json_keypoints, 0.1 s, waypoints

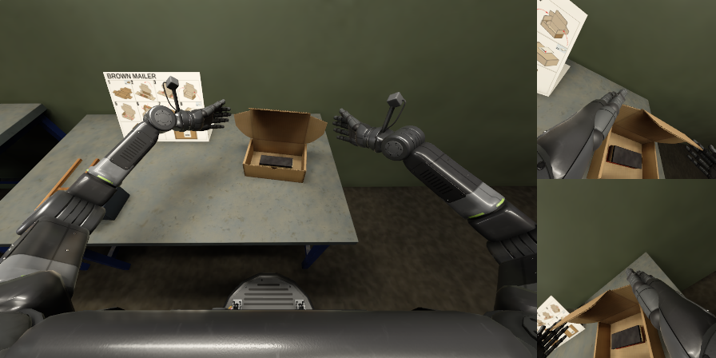R 569 -192 233, 29 91 -30, 87 -38 -31, 30, tips 56 103 75, 27 144 97, 5 153 101, -18 145 98, -40 123 85. L 614 125 231, 1 -95 -30, -94 -11 32, 29, tips 56 -104 74, 27 -143 97, 5 -154 102, -17 -145 97, -40 -123 85. Base. Head 0 52. Camera 80 0 615, 59 0 -81, 0 -100 0
{"right": {"points": [534.4, -301.1, 268.1, 547.0, -182.4, 240.4, 590.7, -201.3, 224.8], "thumb": [55.7, 103.5, 74.7], "index": [26.9, 143.8, 96.6], "middle": [4.7, 153.4, 101.4], "ring": [-18.1, 145.0, 97.8], "little": [-40.0, 123.0, 85.3]}, "left": {"points": [613.1, 239.2, 267.6, 590.8, 122.1, 239.2, 637.4, 127.5, 223.5], "thumb": [55.6, -104.0, 74.3], "index": [27.0, -143.3, 96.8], "middle": [4.6, -153.8, 101.9], "ring": [-17.3, -145.3, 97.2], "little": [-39.9, -122.6, 85.2]}, "base": [0.0, 0.0, 0.000], "head": [0.000, 0.908]}

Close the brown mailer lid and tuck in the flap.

{"right": {"points": [584.8, -291.3, 258.2, 597.2, -172.6, 230.2, 640.8, -191.4, 214.6], "thumb": [55.4, 103.5, 74.7], "index": [26.7, 143.0, 97.3], "middle": [4.7, 154.0, 101.3], "ring": [-17.8, 144.5, 98.0]}, "left": {"points": [653.1, 219.2, 257.7, 630.9, 102.2, 229.2, 677.3, 107.5, 213.6], "thumb": [55.6, -104.1, 74.2], "index": [26.8, -143.4, 96.5], "middle": [4.7, -153.7, 101.9], "ring": [-18.0, -145.0, 97.3], "little": [-39.9, -123.2, 84.9]}, "base": [-0.1, -0.5, 0.000], "head": [-0.002, 0.907]}
